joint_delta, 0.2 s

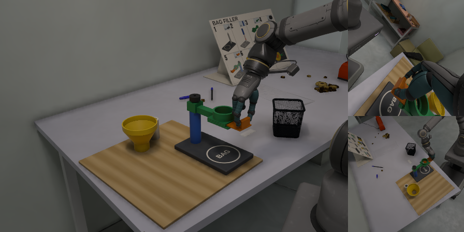R joints -67 -33 -100 111 4 71 -106, 335 -159 154, 3 -1 -100, 32 95 0, 18, tips 15 18 105, 14 58 105, 5 38 52. Torso joints 450. Base. Camera 84 578 532, 47 -77 -43, -86 -51 -5

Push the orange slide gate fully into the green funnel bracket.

R456482473470487499508484t496516496i502484495m500500501 B500500500
